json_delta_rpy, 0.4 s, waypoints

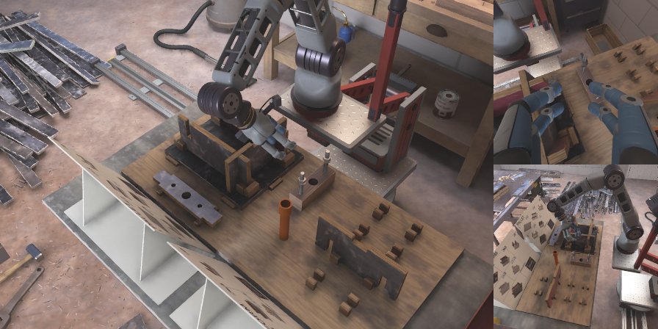R 673 181 1085, -59 23 -77, 36 93 1, 39, tips 18 -28 147, 18 28 146, -18 28 147, -18 -28 147. Camera 1382 783 1984, -48 -49 -73, -70 71 -2

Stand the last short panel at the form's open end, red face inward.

{"arm": {"position": {"x": 28.7, "y": 127.0, "z": -4.2}, "rotation": {"roll": -2.3, "pitch": -5.5, "yaw": -28.7}, "thumb": {"thumb_x": 0.0, "thumb_y": -0.1, "thumb_z": 0.0}, "index": {"index_x": 0.0, "index_y": 0.1, "index_z": -0.1}, "middle": {"middle_x": 0.0, "middle_y": -0.5, "middle_z": -0.1}, "ring": {"ring_x": 0.0, "ring_y": 0.1, "ring_z": 0.0}}}
